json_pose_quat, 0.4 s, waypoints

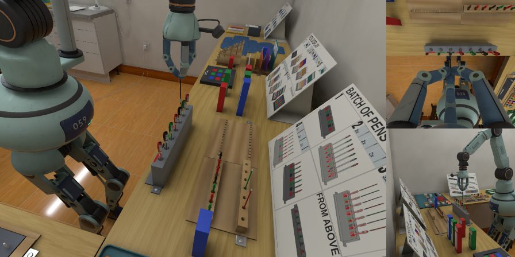R 399 54 1036, 0 0 -100, -51 -86 0, 0, tips 0 -8 146, 8 4 146, -7 4 147. Base. Camera 548 -459 1270, -15 77 -62, 97 24 6
{"arm": {"position": [0.399, 0.054, 1.036], "rotation": [0.000, 0.965, -0.262, 0.001], "gripper": 0.000, "thumb": [0.000, -0.008, 0.146], "index": [0.008, 0.004, 0.146], "middle": [-0.007, 0.004, 0.147]}, "base": [0.000, 0.000, 0.000]}

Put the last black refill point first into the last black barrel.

{"arm": {"position": [0.400, 0.055, 0.990], "rotation": [0.000, 0.965, -0.262, 0.002], "thumb": [0.000, -0.006, 0.145], "index": [0.005, 0.003, 0.145], "middle": [-0.004, 0.002, 0.146]}}
